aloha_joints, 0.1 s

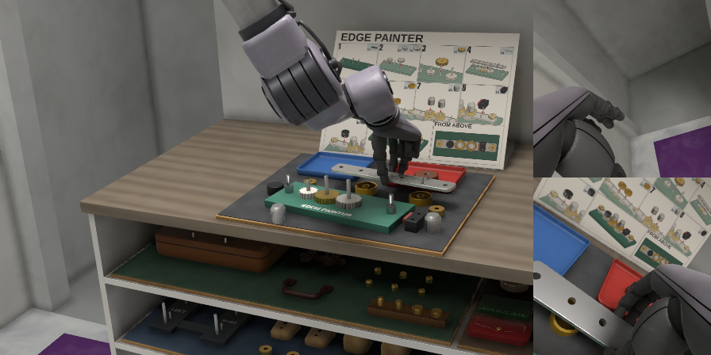R joints -9 30 82 8 -41 37, 409 -525 60, 0 0 -100, 88 -48 0, 32, tips 14 23 124, 23 71 125, 5 71 125, -12 42 56, -28 39 52. L joints 22 23 85 23 -70 -2, 592 425 230, 0 0 -100, -100 0 0, 96, tips 15 12 123, 26 -105 124, 5 -106 125, -16 -106 122, -40 -102 103. Torso joints 623. Base. Camera -985 -478 599, 92 13 -36, 11 -99 -7
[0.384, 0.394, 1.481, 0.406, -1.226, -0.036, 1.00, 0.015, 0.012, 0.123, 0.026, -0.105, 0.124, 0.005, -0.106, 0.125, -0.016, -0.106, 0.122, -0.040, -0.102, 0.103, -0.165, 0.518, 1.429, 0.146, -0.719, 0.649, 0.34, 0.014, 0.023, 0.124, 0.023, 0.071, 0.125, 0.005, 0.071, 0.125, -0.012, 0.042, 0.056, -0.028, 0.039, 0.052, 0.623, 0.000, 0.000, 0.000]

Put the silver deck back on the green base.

[0.383, 0.394, 1.482, 0.405, -1.226, -0.036, 1.00, 0.015, 0.012, 0.123, 0.026, -0.105, 0.124, 0.005, -0.106, 0.125, -0.016, -0.106, 0.122, -0.040, -0.102, 0.103, -0.268, 0.533, 1.625, 0.100, -0.820, 0.739, 0.19, 0.017, 0.050, 0.116, 0.022, 0.057, 0.122, 0.005, 0.058, 0.120, -0.012, 0.043, 0.056, -0.027, 0.039, 0.052, 0.623, 0.000, 0.000, 0.000]
